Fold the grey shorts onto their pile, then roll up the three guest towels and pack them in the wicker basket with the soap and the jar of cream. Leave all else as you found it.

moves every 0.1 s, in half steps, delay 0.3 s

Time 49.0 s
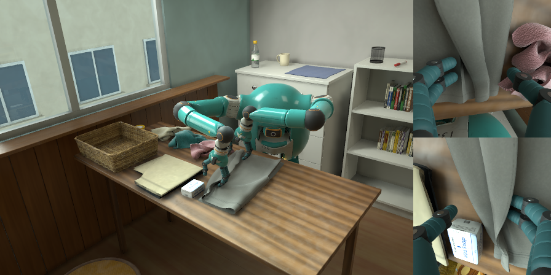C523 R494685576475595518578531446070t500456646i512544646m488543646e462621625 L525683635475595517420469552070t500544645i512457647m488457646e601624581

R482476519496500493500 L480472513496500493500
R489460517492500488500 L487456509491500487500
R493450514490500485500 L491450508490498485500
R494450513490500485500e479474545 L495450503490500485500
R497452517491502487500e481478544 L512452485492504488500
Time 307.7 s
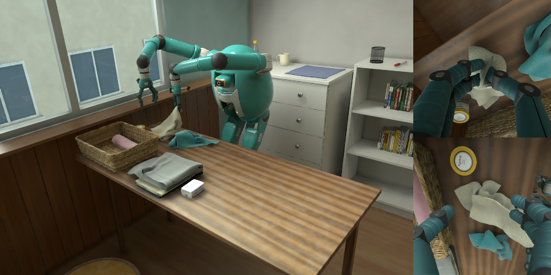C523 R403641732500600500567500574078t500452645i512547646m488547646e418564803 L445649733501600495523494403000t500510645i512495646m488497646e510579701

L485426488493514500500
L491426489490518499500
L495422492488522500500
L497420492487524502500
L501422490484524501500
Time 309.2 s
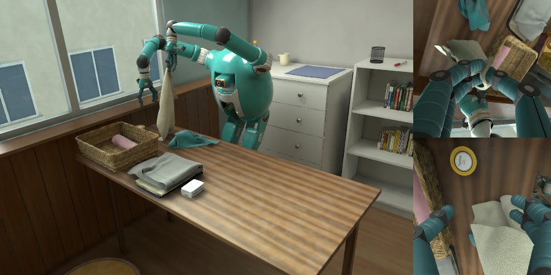C523 R403641732500600500567500574078t500452645i512547646m488547646e418564803 L443588723486592464467461414000t500510645i512496646m488497646e518548713

L530432476484520508500e553462482
L533432474484522508500
L536432471486522507500
L538434470487522509500
L538438470487520509500
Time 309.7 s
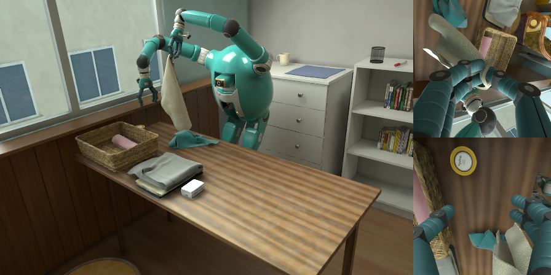C523 R403641732500600500567500574078t500452645i512547646m488547646e418564803 L450569717471585455455447428000t500510645i512496646m488497646e531539709

L534450475487516506500
L525464484491512504500
L513482491
L503494498
L500500500500500500500
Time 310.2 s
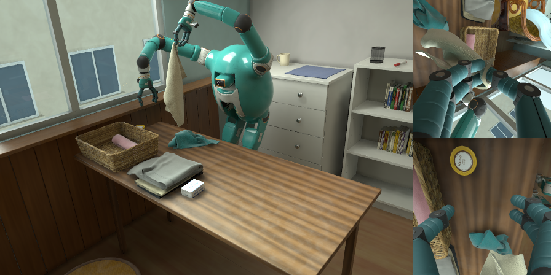C523 R403641732500600500567500574078t500452645i512547646m488547646e418564803 L458554710457577452448436443000t500510645i512496646m488497646e544534702

hold
hold
hold
hold
hold
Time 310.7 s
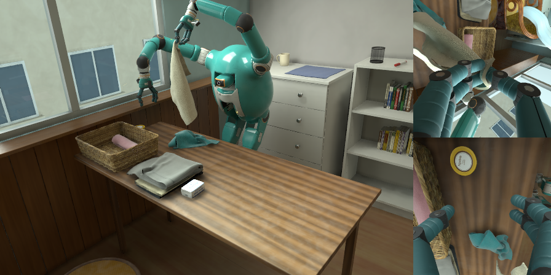C523 R403641732500600500567500574078t500452645i512547646m488547646e418564803 L459553710457577452448436444000t500510645i512496646m488497646e545534702

hold
hold
hold
hold
hold
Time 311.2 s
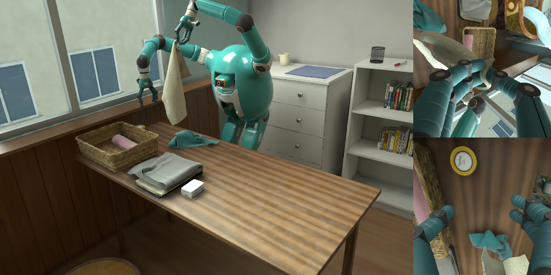C523 R403641732500600500567500574078t500452645i512547646m488547646e418564803 L459553710457577452448436444000t500510645i512496646m488497646e545534702

hold
hold
hold
hold
hold
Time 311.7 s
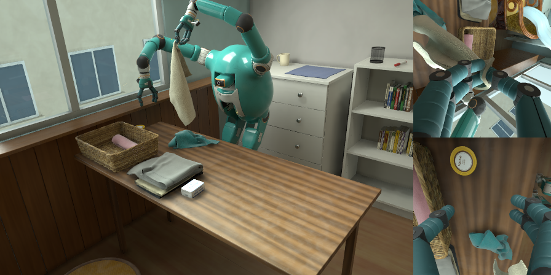C523 R403641732500600500567500574078t500452645i512547646m488547646e418564803 L459553710457577452448436444000t500510645i512496646m488497646e545534702

hold
hold
hold
hold
hold
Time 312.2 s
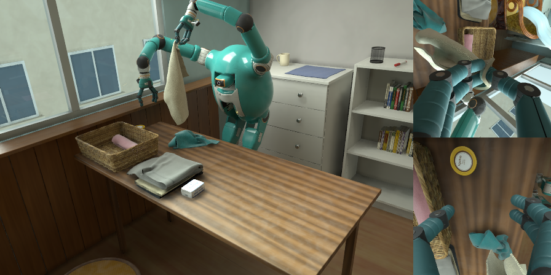C523 R403641732500600500567500574078t500452645i512547646m488547646e418564803 L459553710457577452448436444000t500510645i512496646m488497646e545534702

hold
hold
B500501500
B501503500
B501506500
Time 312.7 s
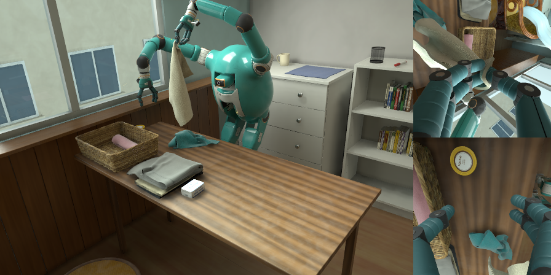C523 R403641732500600500567500574078t500452645i512547646m488547646e418564803 L459553710457577452448436444000t500510645i512496646m488497646e545534702

B501508500
B502510500
B503511500
B503513500
L499500498 B503516500
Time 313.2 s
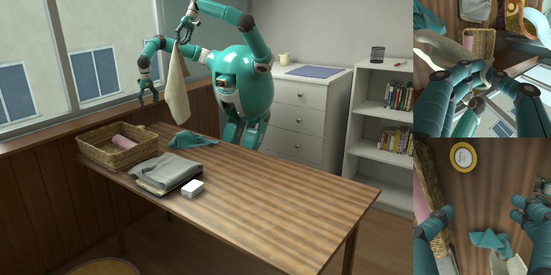C523 R405641729500600500567500574078t500452645i512547646m488547646e420564800 L461553707457577452448436444000t500510645i512496646m488497646e547534699

B503518500
B503520500
B504522500
B504523500
B505525500
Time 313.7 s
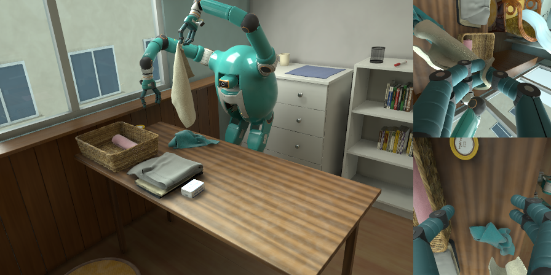C523 R411641722500600500567500574078t500452645i512547646m488547646e426564793 L466553700457577452448436444000t500510645i512496646m488497646e552534692

B505527500
B505528500
B505529500
B506531500
B506533500
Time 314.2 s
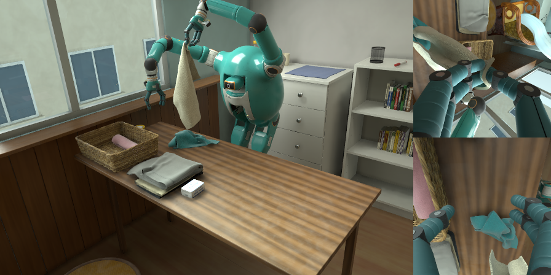C523 R419641711500600500567500574078t500452645i512547646m488547646e434564782 L475553689457577452448436444000t500510645i512496646m488497646e561534681

B507534500
B507535500
B507536500
B507537500
B507538500
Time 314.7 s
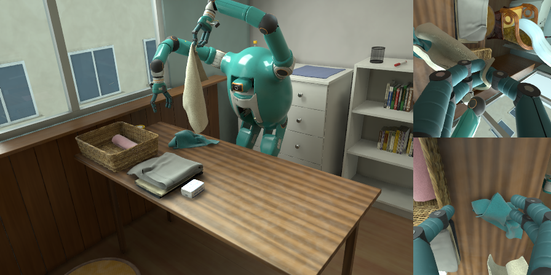C523 R430641696500600500567500574078t500452645i512547646m488547646e445564767 L486553674457577452448436444000t500510645i512496646m488497646e572534666

B507539500
B507539499
B507540499
B507541500
B508541500
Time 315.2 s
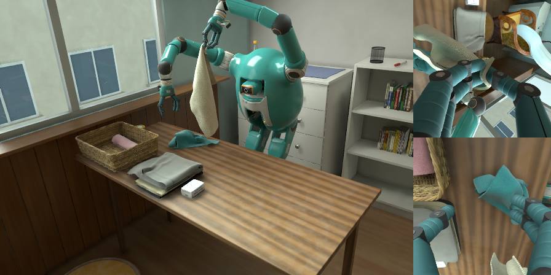C523 R443641680500600500568500574078t500452645i512547646m488547646e458564751 L498553658457577452448436444000t500510645i512496646m488497646e584534649

B508541500
B508541500
B507541500
B507541500
B508541500
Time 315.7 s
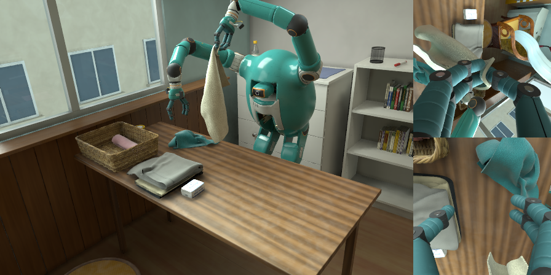C523 R456641662500600500568500574078t500452645i512547646m488547646e471564733 L512553640457577453448436444000t500510645i512496646m488497646e598534632

B508540500
B507539500
B507539500
B507539500
B507538500
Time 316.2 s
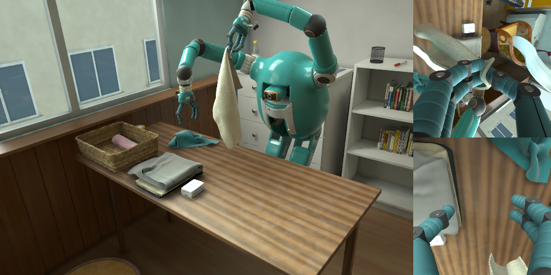C523 R470641644500600500568500574078t500452645i512547646m488547646e485564715 L525553622457577453448436444000t500510645i512496646m488497646e611534614

B507537500
B507536500
B507535500
B506534500
B506532500
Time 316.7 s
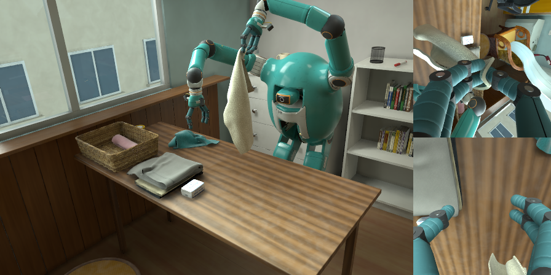C523 R482641628500600500568500574078t500452645i512547646m488547646e497564699 L538553606457577453448436444000t500510645i512496646m488497646e624534597

B506531500
B505529500
B505528500
B505527500
B505525500
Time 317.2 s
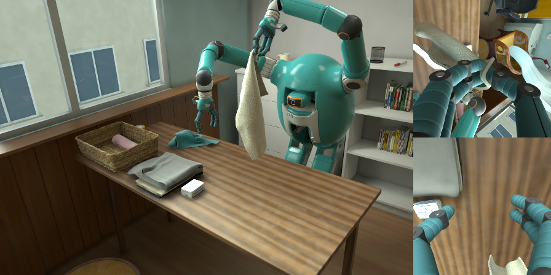C523 R493641614500600500568500574078t500452645i512547646m488547646e508564685 L548553592457577453448436444000t500510645i512496646m488497646e634534583

B504523500
B504521500
B504519500
B503517500
B503515500
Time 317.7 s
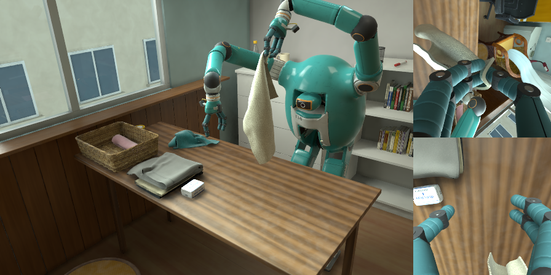C523 R501641603500600500568500574078t500452645i512547646m488547646e516564674 L556553581457577453448436444000t500510645i512496646m488497646e642534573

B502514500
B502511500
B502509500
B501507500
B501505499
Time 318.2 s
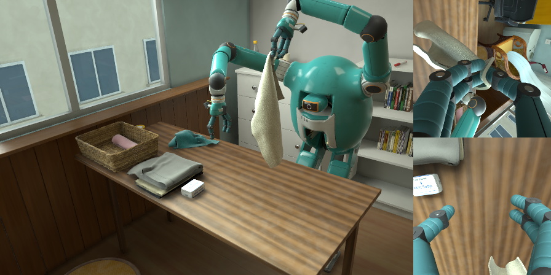C523 R506641597500600500568500574078t500452645i512547646m488547646e521564668 L561553574457577453448436444000t500510645i512496646m488497646e647534566

B501503500
hold
hold
hold
hold
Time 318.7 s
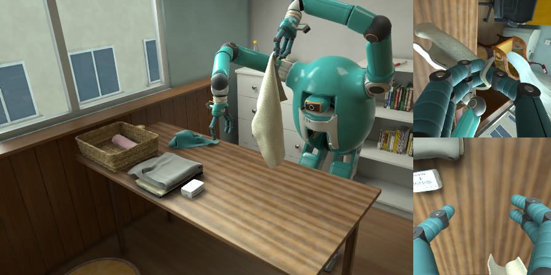C523 R507641595500600500568500574078t500452645i512547646m488547646e522564666 L563553572457577453448436444000t500510645i512496646m488497646e649534564

hold
hold
hold
hold
hold
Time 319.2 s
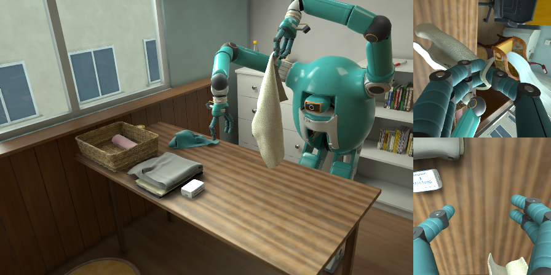C523 R507641595500600500568500574078t500452645i512547646m488547646e522564666 L562553573457577453448436444000t500510645i512496646m488497646e649534564

hold
hold
hold
hold
hold
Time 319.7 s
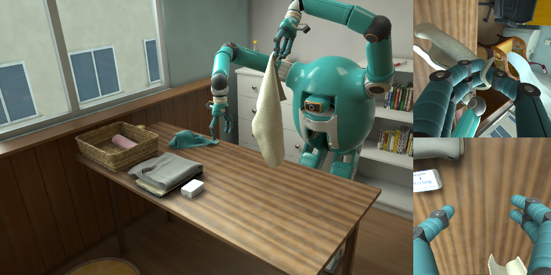C523 R507641595500600500568500574078t500452645i512547646m488547646e522564666 L562553573457577453448436444000t500510645i512496646m488497646e649534564

hold
hold
hold
hold
hold
hold
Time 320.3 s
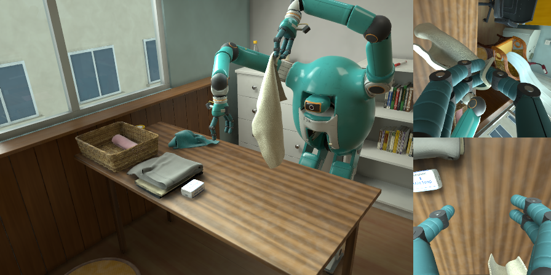C523 R507641595500600500568500574078t500452645i512547646m488547646e522564666 L562553573457577453448436444000t500510645i512496646m488497646e649534564

hold
hold
R503498505496504498500t500502500i500497500m500497500 L498502497504494502500
R507496510491508497500t500510500i500488500m500489500 L497504492508488504500
R510492515485512495500t500511500i500487500m500488500 L494506487512482507500
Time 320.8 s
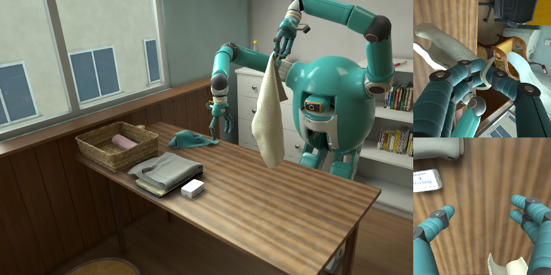C523 R507641595500600500568500574078t500452645i512547646m488547646e522564666 L562553573457577453448436444000t500510645i512496646m488497646e649534564

R512490518482514495500t500509500m500489500 L492506484514476510500
R513488520481516493500m500495500 L492508484515474512500
R515488519481516493500t500501500i500500501m500499500 L492508484517474511500
R515488516481516493500t500504500i500497500m500497500 L491508482517474511500
R514486515481516493500t500503500i500499500m500498500 L491508482515474509500
